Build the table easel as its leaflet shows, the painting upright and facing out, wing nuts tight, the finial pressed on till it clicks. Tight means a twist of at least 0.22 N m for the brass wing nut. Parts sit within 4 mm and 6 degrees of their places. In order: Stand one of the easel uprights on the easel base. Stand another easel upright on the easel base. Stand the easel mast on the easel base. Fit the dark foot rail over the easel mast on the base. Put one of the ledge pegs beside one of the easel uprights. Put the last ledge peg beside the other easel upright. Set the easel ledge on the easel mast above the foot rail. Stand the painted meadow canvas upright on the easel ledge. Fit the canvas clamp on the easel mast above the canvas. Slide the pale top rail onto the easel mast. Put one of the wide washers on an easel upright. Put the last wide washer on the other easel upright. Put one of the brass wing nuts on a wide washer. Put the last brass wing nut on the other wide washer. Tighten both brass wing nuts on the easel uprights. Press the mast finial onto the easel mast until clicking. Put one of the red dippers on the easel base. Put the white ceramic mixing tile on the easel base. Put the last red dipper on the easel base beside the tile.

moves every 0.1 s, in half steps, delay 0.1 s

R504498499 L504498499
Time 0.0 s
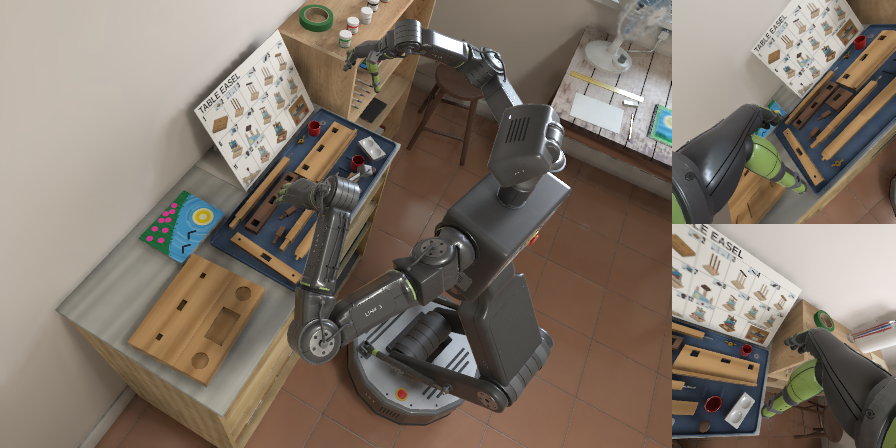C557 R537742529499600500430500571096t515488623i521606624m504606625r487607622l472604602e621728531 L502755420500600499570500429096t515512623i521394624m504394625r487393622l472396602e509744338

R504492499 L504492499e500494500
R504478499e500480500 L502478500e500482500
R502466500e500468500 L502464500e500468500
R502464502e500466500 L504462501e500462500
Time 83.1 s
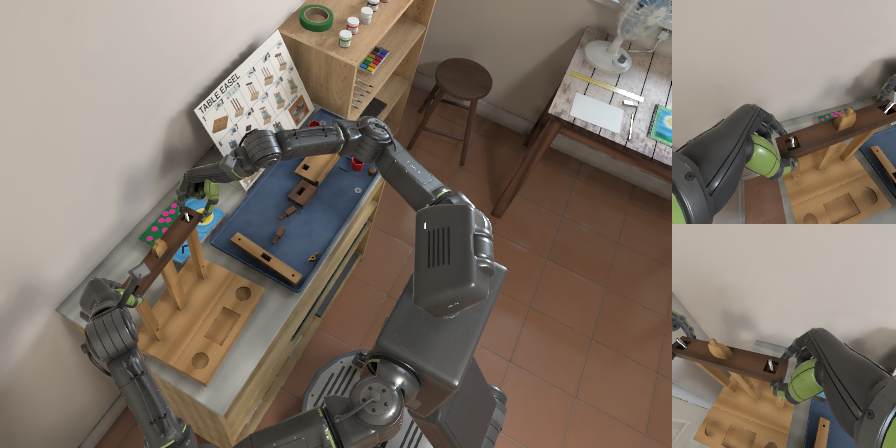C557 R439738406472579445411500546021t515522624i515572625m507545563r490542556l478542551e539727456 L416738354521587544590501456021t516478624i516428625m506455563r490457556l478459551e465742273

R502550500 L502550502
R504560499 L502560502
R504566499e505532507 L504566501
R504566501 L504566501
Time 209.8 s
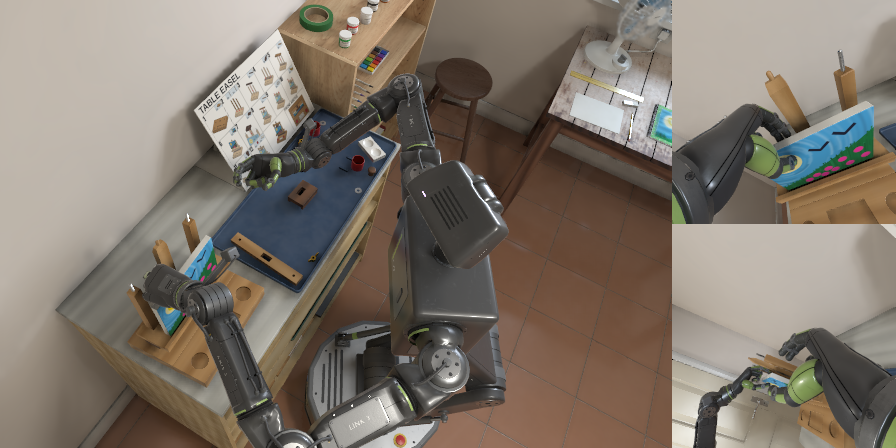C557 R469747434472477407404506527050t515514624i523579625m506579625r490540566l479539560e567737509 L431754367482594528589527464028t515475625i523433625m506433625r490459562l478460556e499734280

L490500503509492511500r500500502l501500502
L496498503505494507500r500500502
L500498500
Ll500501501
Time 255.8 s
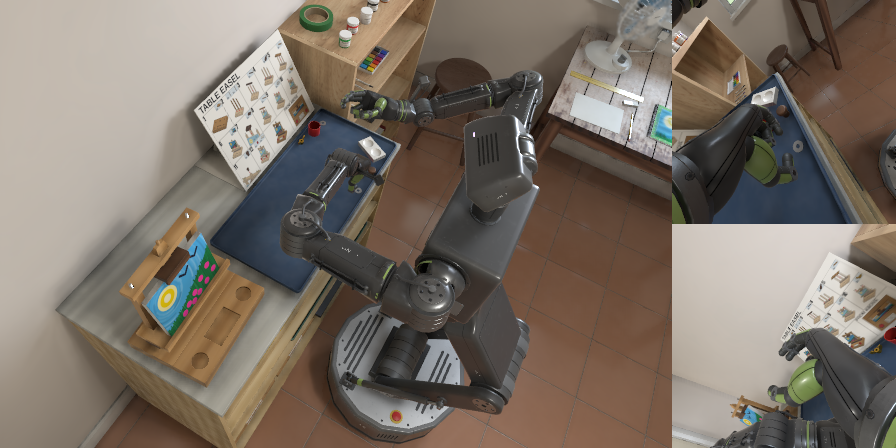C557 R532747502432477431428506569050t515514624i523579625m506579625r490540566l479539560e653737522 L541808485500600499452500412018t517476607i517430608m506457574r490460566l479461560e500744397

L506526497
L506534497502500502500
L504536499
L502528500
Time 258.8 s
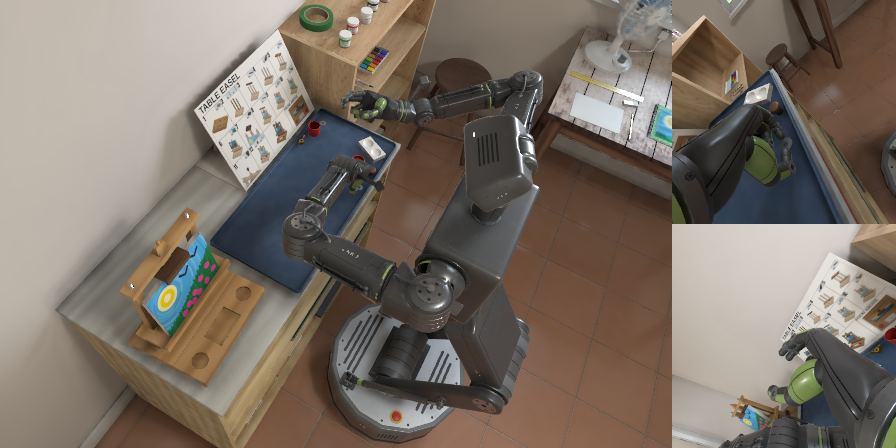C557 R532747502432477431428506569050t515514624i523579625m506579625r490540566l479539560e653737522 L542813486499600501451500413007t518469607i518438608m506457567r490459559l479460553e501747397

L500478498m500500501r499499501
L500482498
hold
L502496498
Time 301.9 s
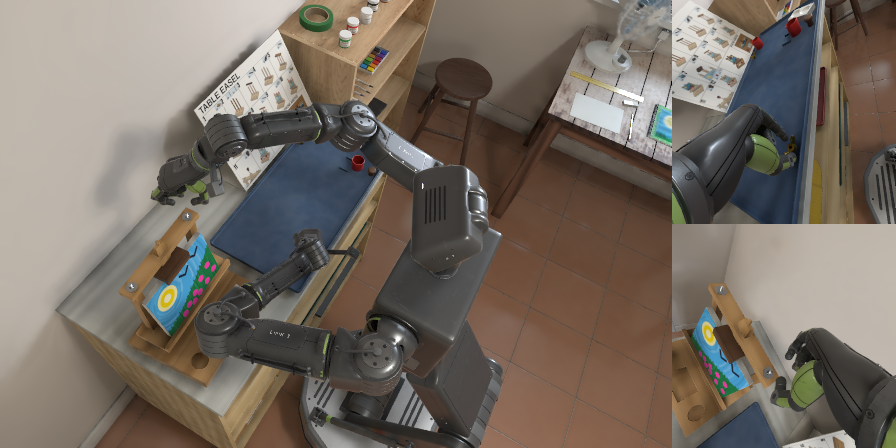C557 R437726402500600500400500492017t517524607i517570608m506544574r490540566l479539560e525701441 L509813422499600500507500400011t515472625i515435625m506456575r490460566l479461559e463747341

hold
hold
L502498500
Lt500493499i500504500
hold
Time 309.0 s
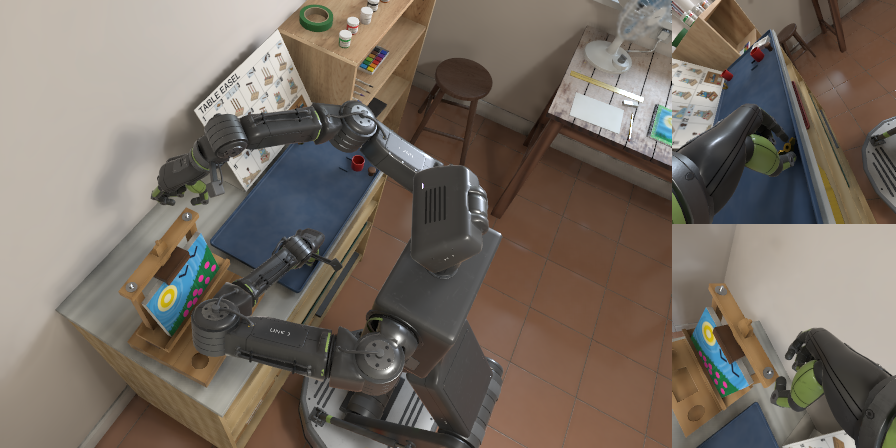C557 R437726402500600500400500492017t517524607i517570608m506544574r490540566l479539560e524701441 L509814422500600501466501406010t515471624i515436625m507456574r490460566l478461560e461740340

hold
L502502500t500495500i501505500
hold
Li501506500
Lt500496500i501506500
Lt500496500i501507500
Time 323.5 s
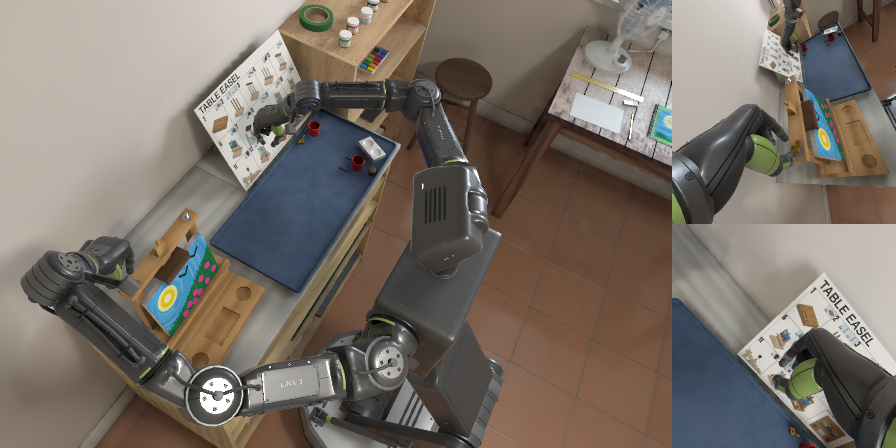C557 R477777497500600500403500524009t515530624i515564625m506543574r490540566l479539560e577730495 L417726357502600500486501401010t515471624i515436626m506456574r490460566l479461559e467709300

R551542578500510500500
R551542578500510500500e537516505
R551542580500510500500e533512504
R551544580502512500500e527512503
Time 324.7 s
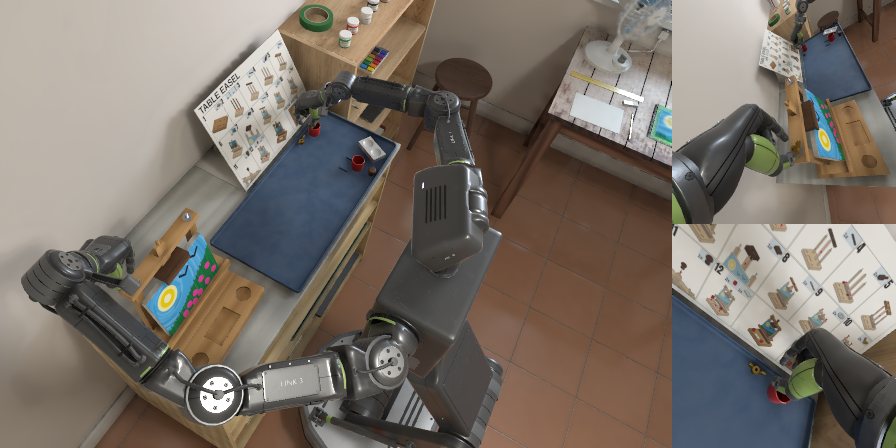C557 R501800537500600500409500541010t515529624i515565626m506544575r490540567l479539560e592740497 L417726357502600500486500401010t515471624i515436626m506456574r490460566l479461559e467709300

hold
hold
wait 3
R497498496
hold
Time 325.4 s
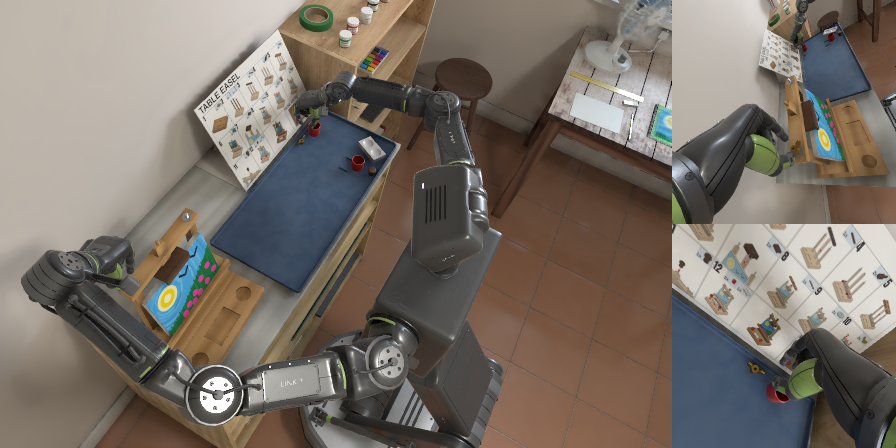C557 R501800537500600500409500541010t515529624i515565626m506544575r490540567l479539560e591740497 L417725357502600500485500401010t515471624i515436626m506456574r490460566l479461559e467709300

R499498496
hold
hold
R499510490500502500500
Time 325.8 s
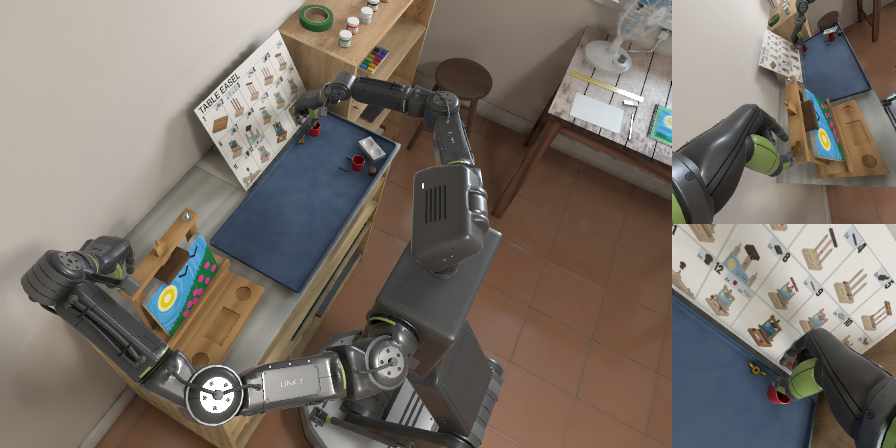C557 R500800537500600500409500541010t515529624i515565626m506544575r490540567l479539560e591740497 L417726357502600500485500401010t515471624i515436626m506456574r490460566l479461559e467709300

R493526481498506500500
R491532477498506498500
R491528479500506500500
R494520483500506500500
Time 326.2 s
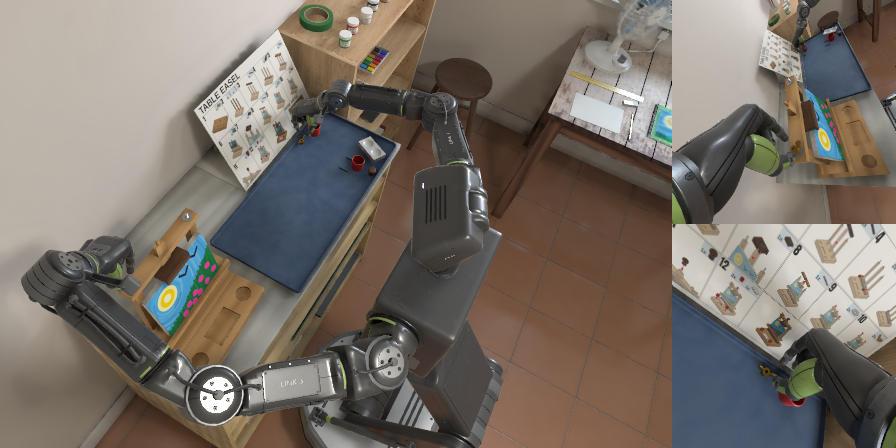C557 R498807533500600499411500545010t515529624i515565626m506544575r490540567l479539560e590741497 L417726357502600500486500401010t515471624i515436626m506456574r490460566l479461559e467709300

R498512486
R499504494
hold
hold
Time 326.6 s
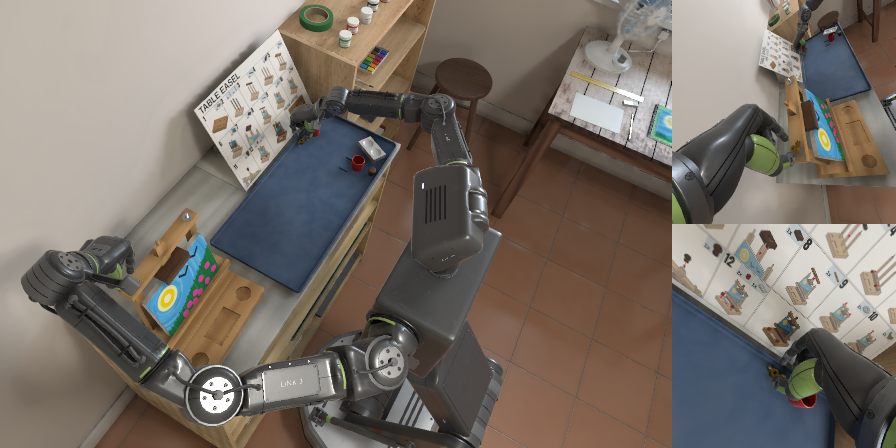C557 R498809531500600499412501547010t515529624i515565626m506544575r490540567l479539560e589742497 L417726357502600500485500401010t515471624i515436626m506456574r490460566l479461559e467709300

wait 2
R502506498
R502514498502498502500e492500501
R504512497
R508504497500498500500
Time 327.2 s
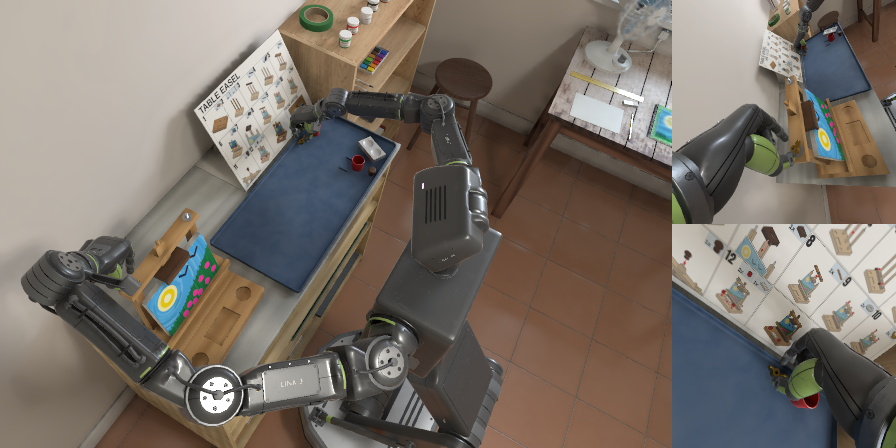C557 R498811531500600500411500546010t515529624i515565626m506544575r490540567l479539560e589742497 L417726357502600500486500401010t515471624i515436626m506456574r490460566l479461559e467710300

R509504495
R507504495
R505506495
R506506497
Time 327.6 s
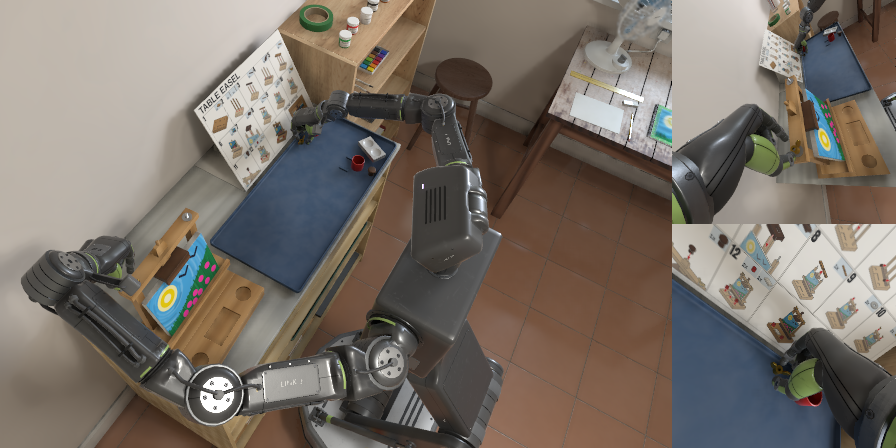C557 R499812531500600500411500545010t515529624i515565626m506544575r490540567l479539560e590742497 L417725357502600500486500401010t515471624i515436626m506456574r490460566l479461559e467709300

R506506497
R506504497
R504502497
R504500497
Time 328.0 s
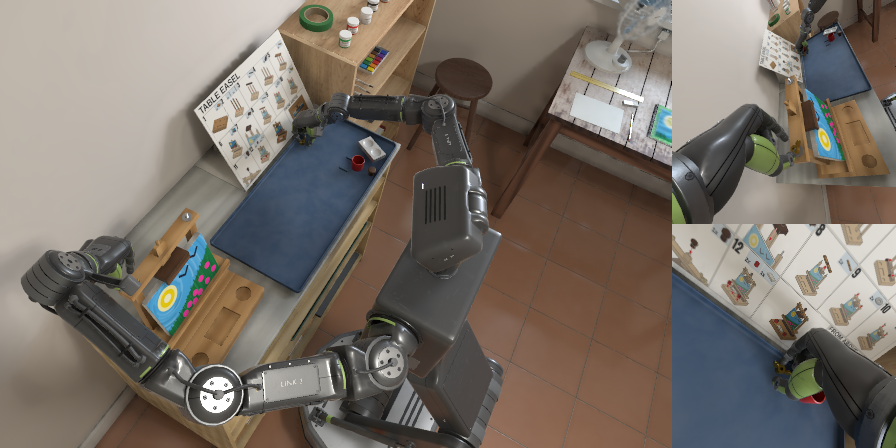C557 R500814530500600500411500545010t515529624i515565626m506544575r490540567l479539560e591743497 L417726357502600500486500401010t515471624i515436626m506456574r490460566l479461559e467709300

hold
hold
Rt500506500i501494500
hold
Rt500505500i501493500
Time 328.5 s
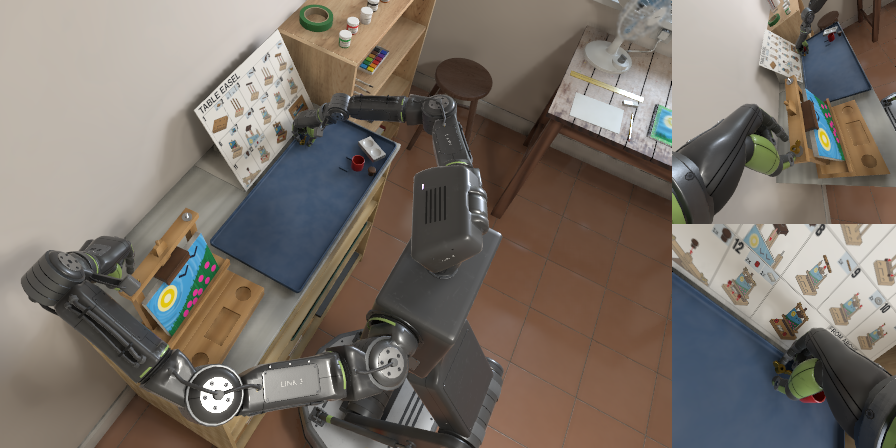C557 R500814530500600500411500545007t515532624i515563626m506544575r490540567l479539560e591743497 L417726357502600500486500401010t515471624i515436626m506456574r490460566l479461559e467709300

Rt500505500i501493500
Rt500503499i500495498m500500499r500500499l500500499
Rt501507497i501491496m500500498r500500498l500500498
Rt501511496i502488495m500500497r500500497l501500497
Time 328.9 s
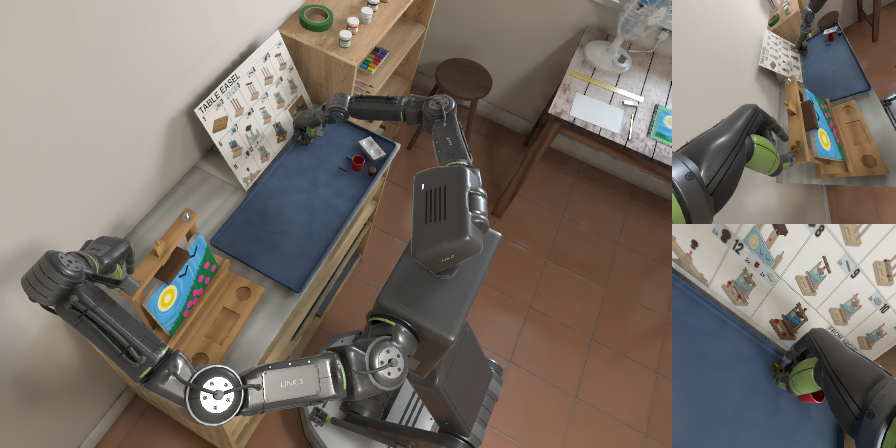C557 R500814530500600500411500545003t515534625i515560626m506544574r490540566l478539560e591743497 L417726357502600500486500401010t515471624i515436626m506456574r490460566l479461559e467709300

Rt501512496m500500497r500500497
R502496498m500500497r500500497l501501497
R502486498m500500497r500500497
R502472500m500500497r500500497l501500498
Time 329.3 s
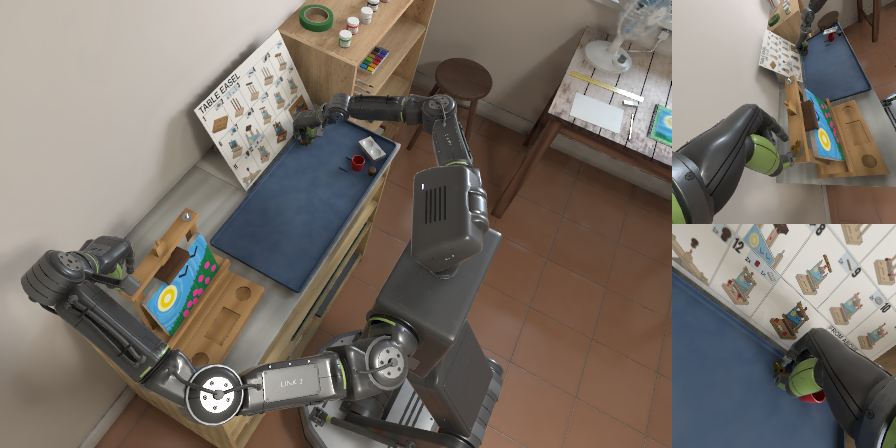C557 R500814530500600500411501545002t515535624i516559625m506544571r490540562l479540556e591742497 L417726357502600500485500401010t515471624i515436626m506456574r490460566l479461559e467709300

R500458500m500500497r500500497l500500498
R500454498
R502460498m500500497r500501497l500500498
R502470498
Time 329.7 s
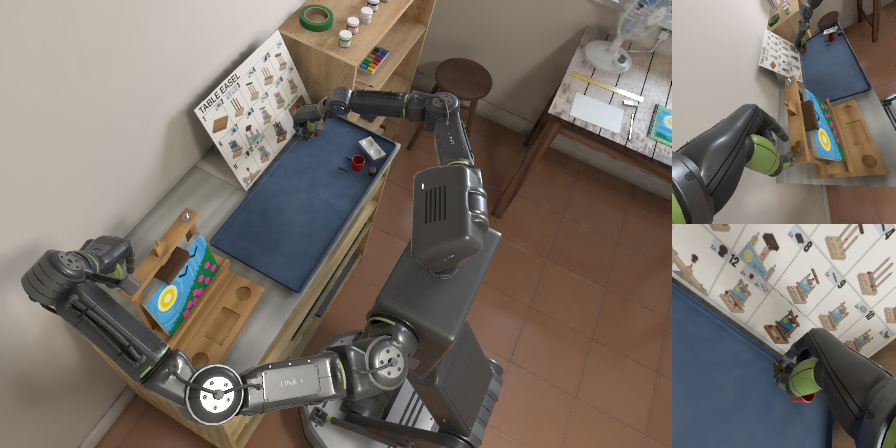C557 R500806530500600500411500545002t515535624i516559625m506544567r490540559l479540554e593740497 L417725357502600500485500401010t515471624i515436626m506456574r490460566l479461559e467709300

R502484498m500500497l500501498
hold
Rm500501498r499501499
hold
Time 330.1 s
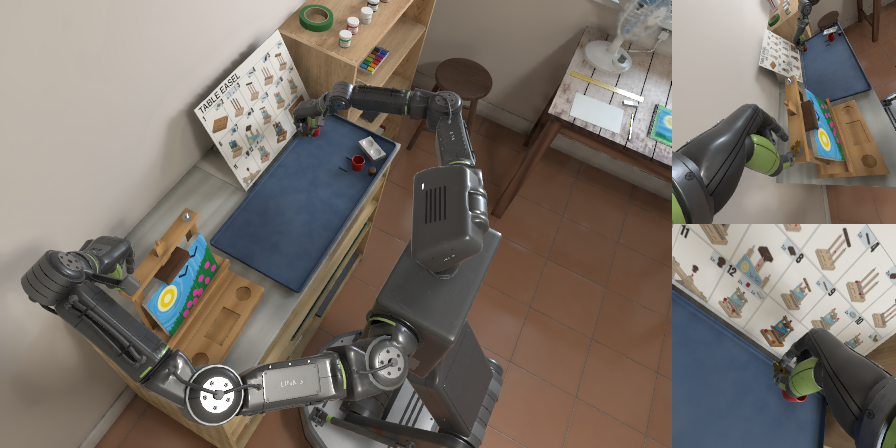C557 R500803530500600500411500545002t515535624i516559625m506545564r490541557l478541551e593739497 L417726357502600500486500401010t515471624i515436626m506456574r490460566l479461559e467709300

L504498497
Rm500500499r500502499l500501499 L517492494e506494485
L534488485
R502496498 L545490476
L550496469
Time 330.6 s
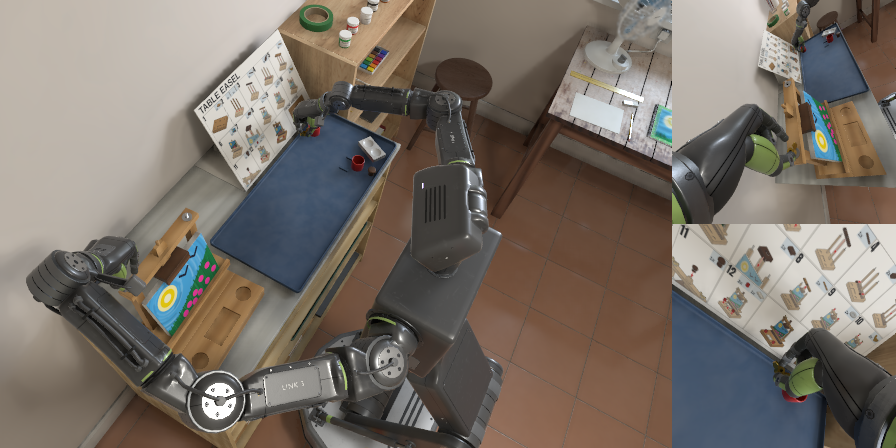C557 R500803530500600500411500545002t515535624i516559625m507545563r490543556l478542551e593739497 L422724355501600500485500401010t515471624i515436626m506456574r490460566l479461559e469710293

L546500470500500498500
L539504475
L526506482
L517504488
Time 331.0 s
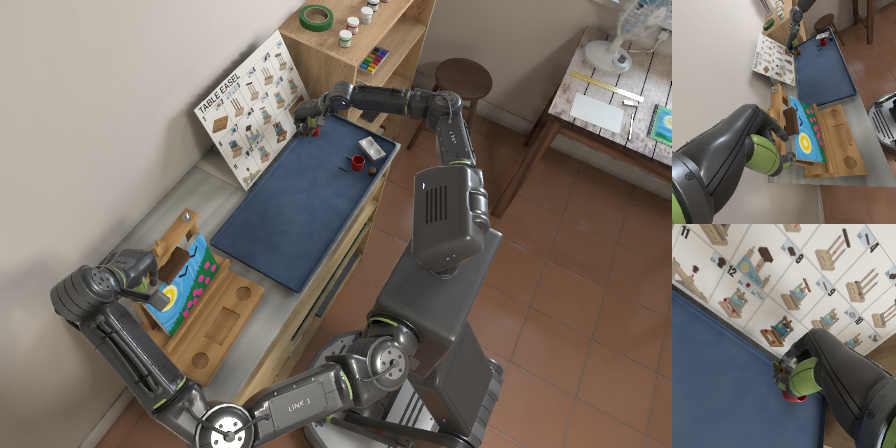C557 R500803530500600500411500545002t515535624i516559625m507545562r490543556l478542550e593739497 L431725350502600500486500401010t515471624i515436626m506456574r490460566l479461559e473713284

L509502495498500498500
L506498497
L504498497500500500500
L502498498
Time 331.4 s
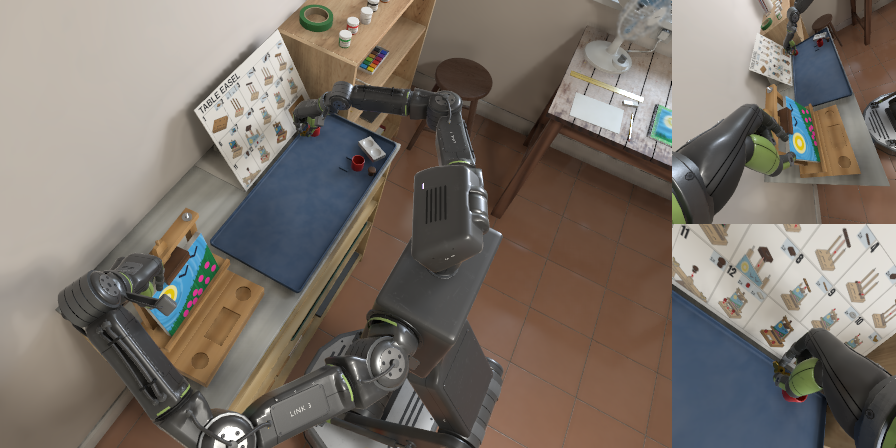C557 R500803530500600500411500545002t515535624i516559625m507545562r490543556l478542550e593739497 L432725349503600499486499401010t515471624i515436626m506456574r490460566l479461559e473713283

B500501500
B500507500
B500518500
B500531500
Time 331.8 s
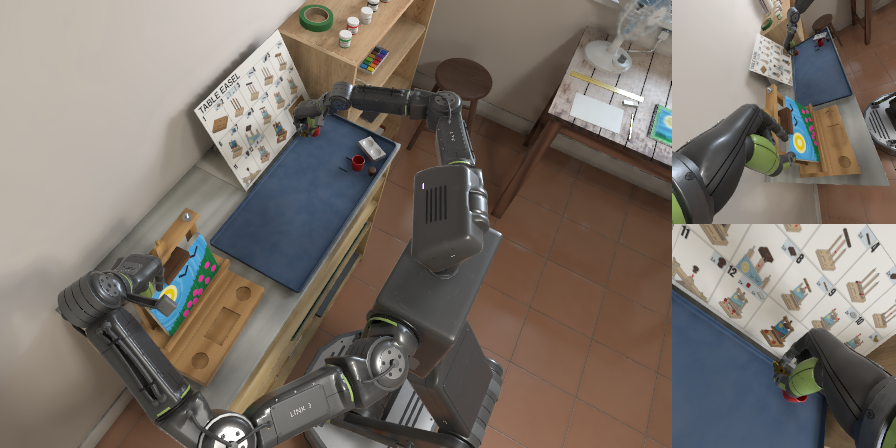C557 R499803529500600499411500545002t515535624i516559625m507545562r490543556l478542550e591739494 L432725348502600499485499401010t515471624i515436626m506456574r490460566l479461559e471713280

B499542501
B499550501
B500555501
B500555501
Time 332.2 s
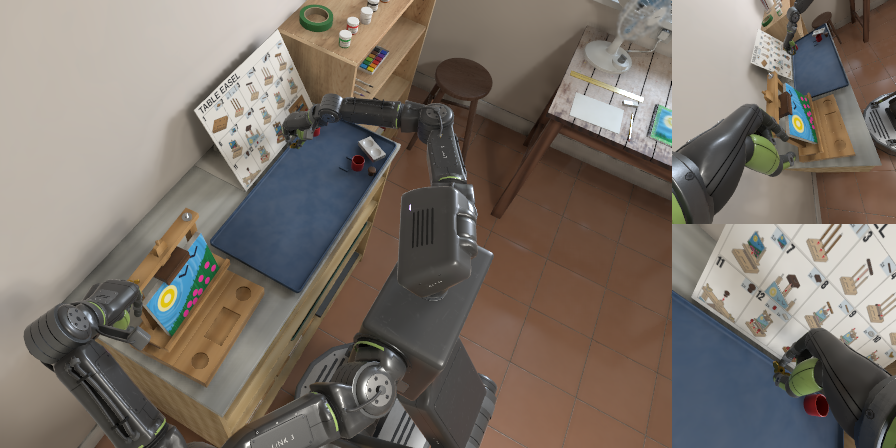C557 R489803511500600500411500545002t515535624i516559625m507545562r490543556l478542550e580739476 L422726329503600499486500401010t515471624i515436626m506456574r490460566l479461559e461713261

B499552501
B499547501
B500537500
B500526500
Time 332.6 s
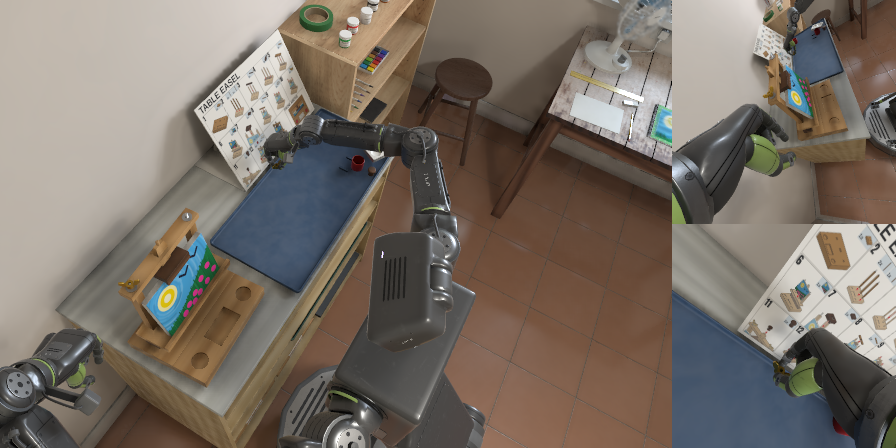C557 R478803491500600500411500545002t515535624i516559625m507545562r490543556l478542550e570739457 L411726309503600500486500401010t515471624i515436626m506456574r490460566l479461559e452713243

B500514500
hold
hold
hold
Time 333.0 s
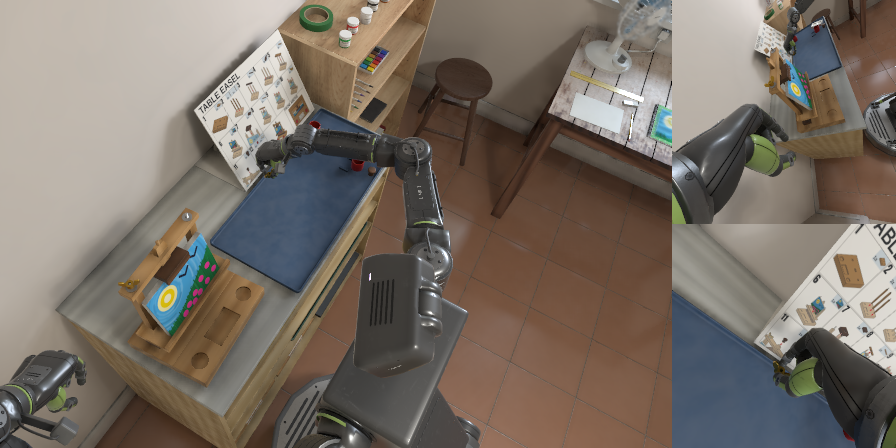C557 R475803487500600500411500545002t515535624i516559625m507545562r490543556l478542550e569739454 L409725305503600499486500401010t515471624i515436626m506456574r490460566l479461559e450713240

hold
hold
hold
hold
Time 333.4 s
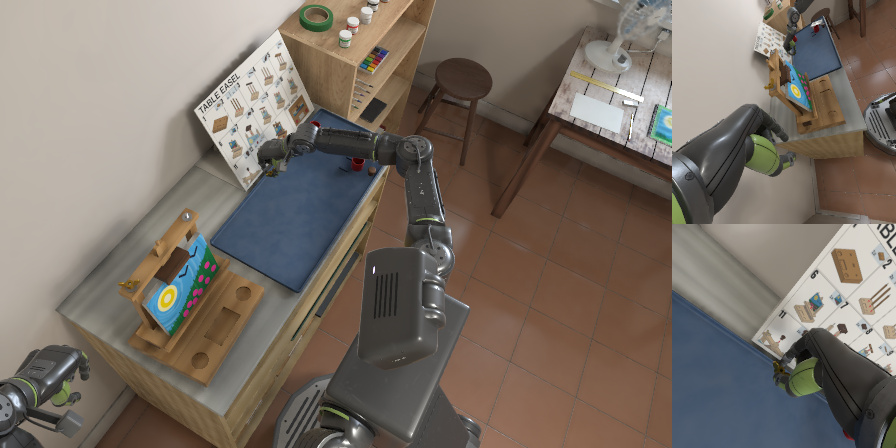C557 R476803487500600500411500545002t515535624i516559625m507545562r490543556l478542550e569739454 L409725305502600499486500401010t515471624i515436626m506456574r490460566l479461559e450713240

hold
hold
R493480481500492500500
R482458458500484500500
